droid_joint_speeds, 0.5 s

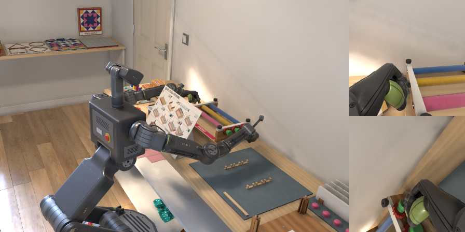R joints 67 39 -45 51 85 -50 87, 740 -303 892, 50 84 -18, 56 -48 -67, 0, tips 21 44 80, 17 49 125, 6 43 74, -10 40 66, -22 39 59. L joints 72 26 -56 54 80 -38 23, 742 122 896, 22 -63 -74, -96 -1 -27, 0, tips 21 -44 80, 17 -51 125, 6 -43 74, -10 -40 66, -22 -38 60. Torso joints 280. Base. Camera -837 -1359 1857, 61 66 -44, 75 -66 6

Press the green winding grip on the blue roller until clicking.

[0.00, -0.01, 0.00, 0.01, -0.01, 0.01, 0.02, 1.00, 0.000, 0.000, 0.000, 0.000, 0.000, 0.000, 0.000, 0.000, 0.000, 0.000, 0.000, 0.000, 0.000, 0.000, 0.000, 0.00, 0.00, -0.01, 0.01, -0.02, 0.00, 0.03, 1.00, 0.000, 0.000, 0.000, 0.000, 0.000, 0.000, 0.000, 0.000, 0.000, 0.000, 0.000, 0.000, 0.000, 0.000, 0.000, 0.000, 0.000, 0.000, 0.000]
